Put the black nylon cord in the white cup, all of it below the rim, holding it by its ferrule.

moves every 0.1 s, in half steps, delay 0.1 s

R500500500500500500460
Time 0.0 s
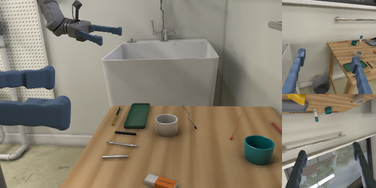C521 R476527323590517540460499591124e367457264 L474531490589518458456512411124e376464565

R506502506501502503460
R515504518502506505460
R530510536506510508460
R543516552510516514460
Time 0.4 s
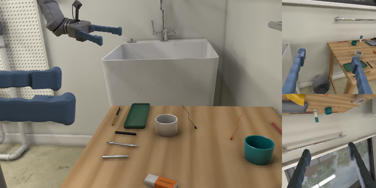C521 R478527324591518538461497592089e367459264 L474531490589518458456512411124e376464565

R551520565513520517460
R555520571514522520460
R554522570513522522460
R557526573515524522475e558682523
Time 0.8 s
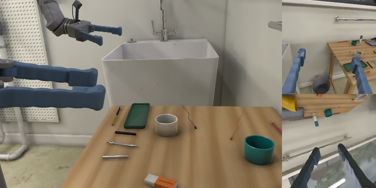C521 R487530335593524529473487596044e372476262 L474531490589518458456512411124e376464565

R562532584516526527500e589694547
R566538594517528529500
R569540597518530532500
R566538594518530532500
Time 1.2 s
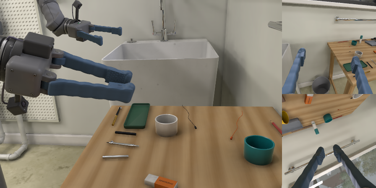C521 R498535348592535517491475597024e384507268 L474531490589518458456512411124e376464565

R563538591518532532500
R561536585517532529500
R560538581517532529500
R558536576519532530500
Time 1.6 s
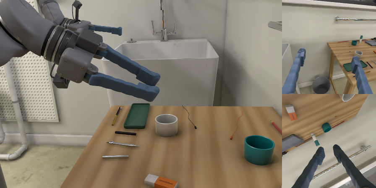C521 R507541362587549507511466593024e407531289 L474531490589518458456512411124e376464565

R555536573519534530500
R550536569519534530500
R549538566517534529500
R546538563519532530500
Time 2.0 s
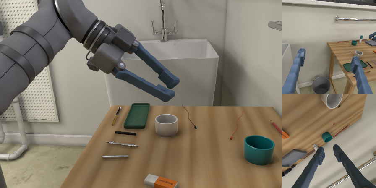C521 R518548376576565496538460583024e424540313 L474531490589518458456512411124e376464565

R542538560520532528500
R539538556520532528500
R536540553518532528500
R535540551518532528500
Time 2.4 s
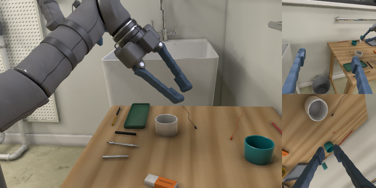C521 R525554386562578491560460569024e433542334 L474531490589518458456512411124e376464565

R532540547520532528500
R529540544520532528500
R526540541520532528500
R523540538520532528500
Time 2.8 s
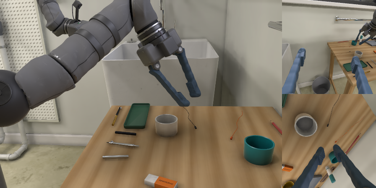C521 R531561394546588490578465552024e440538350 L474531490589518458456512411124e376464565

R520540535520532528500
R516540531520532528500e538444549
R515540529520532528500
R515540524518532528500
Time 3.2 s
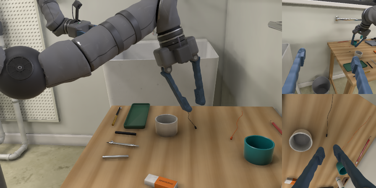C521 R534568400528596493591476533024e446530362 L474531490589518458456512411124e376464565

R512540521520532528500
R509536516517530525500
R504530512514524520500
R501520509509516512500
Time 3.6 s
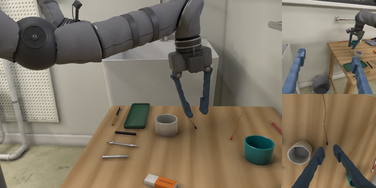C521 R536575403511599500599489513024e452518369 L474531490589518458456512411124e376464565

R501510504504508506500
hold
hold
hold
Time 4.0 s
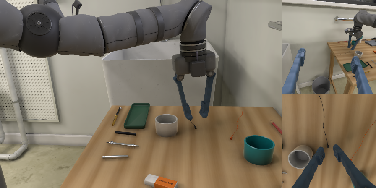C521 R536577404507600502599493508024e454513371 L474531490589518458456512411124e376464565

R501502498500500500486
R499510497
R499520497500502500500
R496532499501504503500
R498538499501506503500
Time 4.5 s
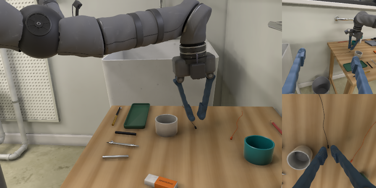C521 R536579404507600502600493507010e454513371 L474531490589518458455512411124e376464565

R498536499
R498528499499504502500
R494518500
R489510500499502504500
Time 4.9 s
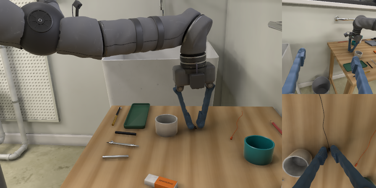C521 R535585403505600502600495504010e454512373 L474531490589518458456512411124e376464565

R485504501498500506500
R485502501498500506500
R483500500498500506500
R484500498498500506500
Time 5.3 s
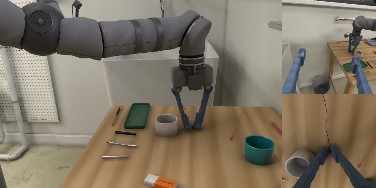C521 R533585404503600501600497504010e454512373 L474531490589518458455512411124e376464565

R492496499
R500492500
R504492501
hold
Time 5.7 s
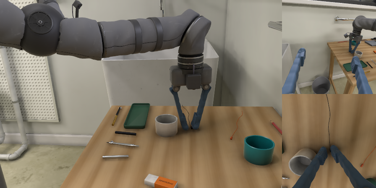C521 R532585403501600500600499504010e453512374 L474531490589518458455512411124e376464565

R502498501
hold
hold
R504502501
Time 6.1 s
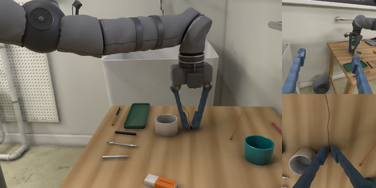C521 R532584404500600500600500504010e454511374 L474531490589518458455512411124e376464565

R506504500499502502496
hold
hold
hold
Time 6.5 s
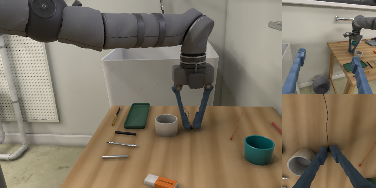C521 R533585404500600500600500503010e455506376 L474531490589518458456512411124e376464565

hold
hold
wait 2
R500506500
R500512500
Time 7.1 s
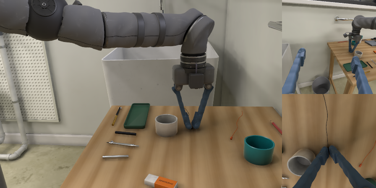C521 R533585404500600500600500503003e455506377 L474531490589518458455512411124e376464565

R498516499
R498516499
hold
hold
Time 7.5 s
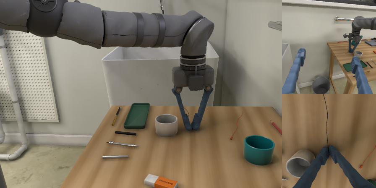C521 R533586404500600500600500503002e455504378 L474531490589518458455512411124e376464565

R498514499500500500497
hold
hold
hold
hold
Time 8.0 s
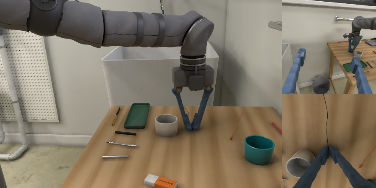C521 R533586404500600500600500503001e456504378 L474531490589518458456512411124e376464565

hold
R498502499
R500490500
R500478500
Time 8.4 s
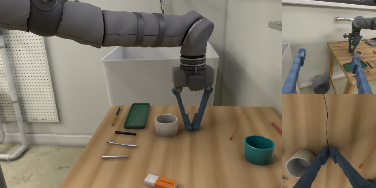C521 R533586404500600500600500503001e455504378 L474531490589518458456512411124e376464565

R500468500500500500506
R500454500
R500444500
R499454497
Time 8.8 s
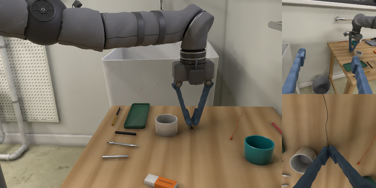C521 R533581404500600500600500503000e455508375 L474531490589518458455512411124e376464565

hold
hold
hold
hold
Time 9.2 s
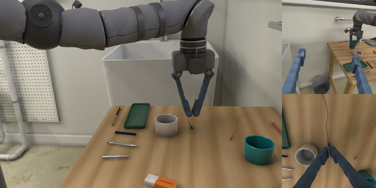C521 R533576404500600500600500503002e455509374 L474531490589518458455512411124e376464565

R500512500
R501524503
R501536503
R501542503500498500500
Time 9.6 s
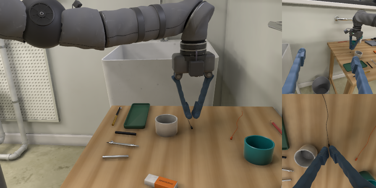C521 R533578404500600500600500503002e455509374 L474531490589518458455512411124e376464565

R502542501
R502536501
R502522501
hold
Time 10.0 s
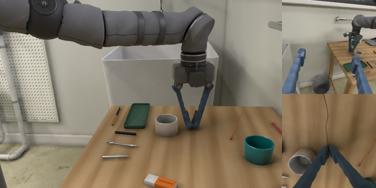C521 R533584404499600500600501504002e455505377 L474531490589518458456512411124e376464565

hold
hold
hold
R500506500
R498510499
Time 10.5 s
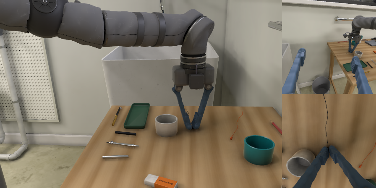C521 R533585404500600500600500504002e455504378 L474531490589518458455512411124e376464565

R498514499
R496516499
R496516499
hold
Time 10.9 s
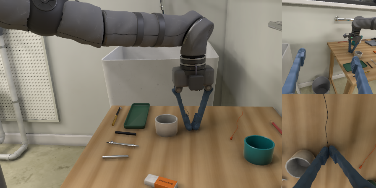C521 R533586404500600500600500504001e455503378 L474531490589518458456512411124e376464565

hold
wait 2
R498504499
R502492501
R502480501
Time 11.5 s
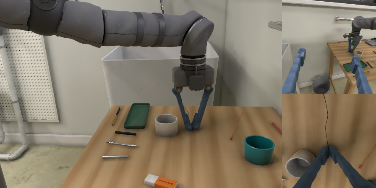C521 R533586404500600500600500504001e456503378 L474531490589518458456512411124e376464565

R502468501
R500456500
R500442500
R498440499
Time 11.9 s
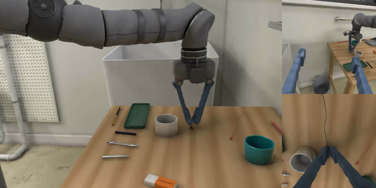C521 R533580404500600500600500504002e455506376 L474531490589518458455512411124e376464565

R499458497
R499480497
hold
hold
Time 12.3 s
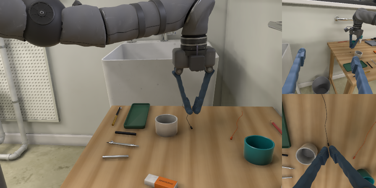C521 R533574404500600500600500504002e455508374 L474531490589518458455512411124e376464565

hold
R498514506500498500500
R498526512
R497542516500496500500
